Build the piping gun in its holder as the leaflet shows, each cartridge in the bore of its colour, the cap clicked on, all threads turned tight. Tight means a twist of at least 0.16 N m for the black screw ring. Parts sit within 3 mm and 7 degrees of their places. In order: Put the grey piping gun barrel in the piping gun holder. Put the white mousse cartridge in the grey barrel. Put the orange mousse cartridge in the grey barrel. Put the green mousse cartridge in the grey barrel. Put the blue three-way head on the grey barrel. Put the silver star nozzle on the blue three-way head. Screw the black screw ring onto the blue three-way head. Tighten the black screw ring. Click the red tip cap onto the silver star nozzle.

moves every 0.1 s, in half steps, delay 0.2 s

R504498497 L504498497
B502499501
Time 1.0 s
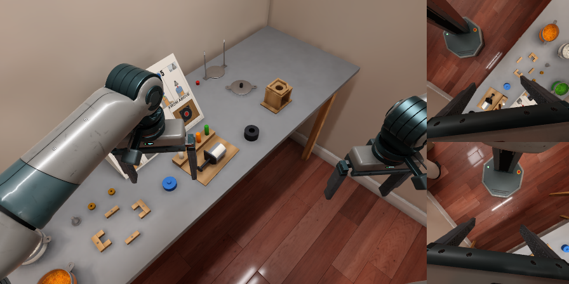C552 R586658329500600500400500495128e662605362 L469639332500600500400500495128e433578255

B508497503
R503500499 B516494505
L503498504 B524491508
B531488511
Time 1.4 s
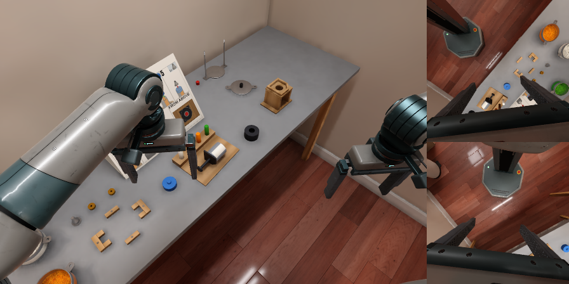C552 R586657331500600500400500494128e662605366 L469639333500600500400500494128e434578257

B537485513
B543483515
B548482517
R501498498 B553481519
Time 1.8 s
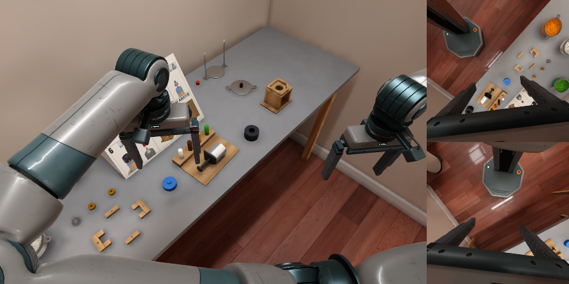C552 R587658346500600500400500491128e663605379 L471639344500600500400500491128e438578264

B556479520
B558478521
B559478521
B560478521
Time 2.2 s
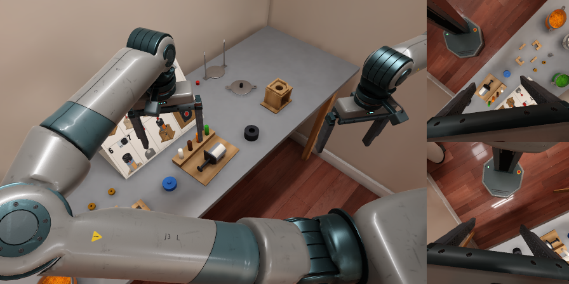C552 R588658369500600500401500485128e661605406 L472639361500600500401500485128e443578279

B559478520
B556479520
B553480519
B550481518
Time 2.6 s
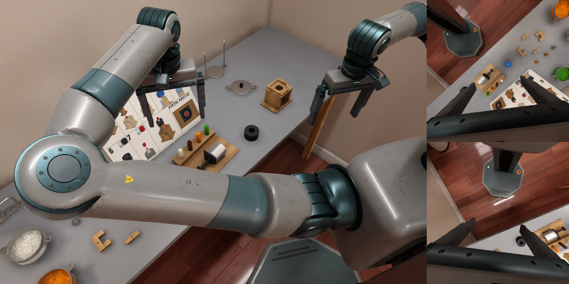C552 R588658396500600500402500479128e659605437 L472639380500600500402500479128e449578296

B545483516
B539485513
B532487511
B525490509
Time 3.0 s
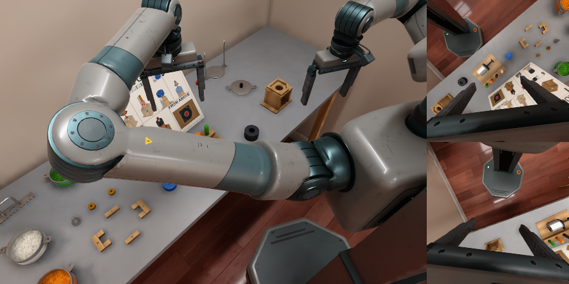C552 R587658417500600500403500474128e654605463 L472639395500600500403500474128e453578310

B518493507
B510496504
hold
hold
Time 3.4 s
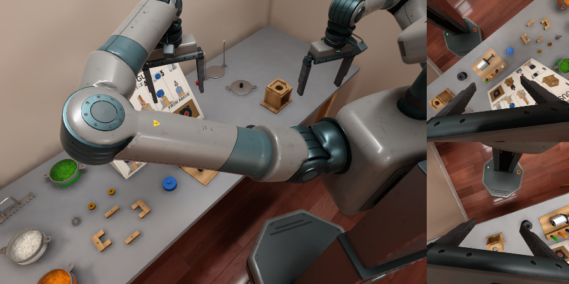C552 R586658427500600500404500472128e652605477 L472639403500600500404500472128e455578318

hold
hold
L502500501
L500500500
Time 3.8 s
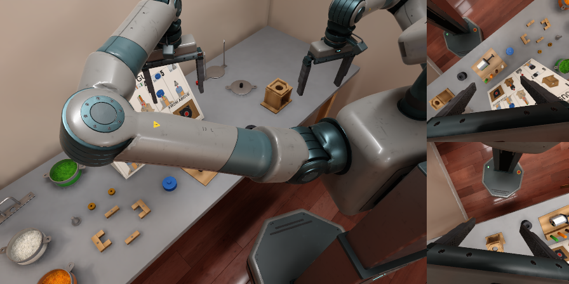C552 R586657427500600500404500471128e652605478 L472639402500600500404500471128e455578319

L497500495503498500500
L493500492504498498500
L492502491505496497500e494516485
L489504491505496497500e495518483
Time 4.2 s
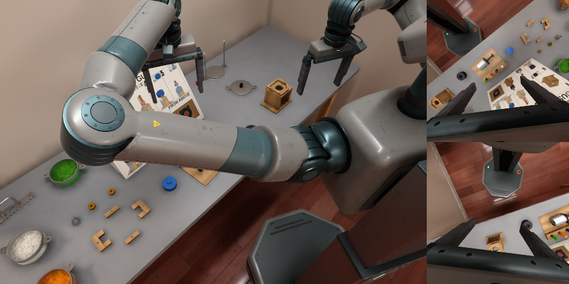C552 R586658427500600500404500472128e652605478 L471639402500600500404500471128e455579319

L489504491507496495500e495520481
L488506493507496495500e491528480
L486508491508494494500e489534478
L486510491508494494500e488540477
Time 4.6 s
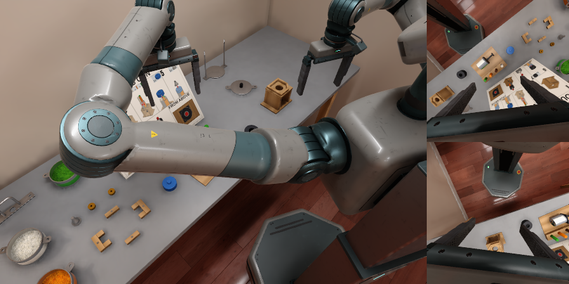C552 R586658427500600500404500471128e652605478 L469640401503600504405504469128e454582315

L485514493511494493500e488544477
L487516494511496493500e486548476
L487518497512496492500e485554477
L488520498510496490500e484558482
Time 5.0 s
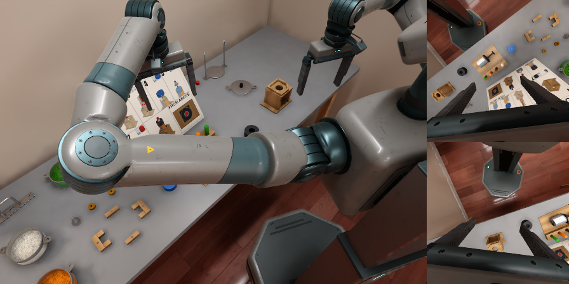C552 R586658427500600500404500471128e652605478 L466642400507599509406509466128e452588311

L490522502512498489500e483562486
L492524506512498489500e483564489
L496526512513500490500e483568496
L500528518513500490500e482570503
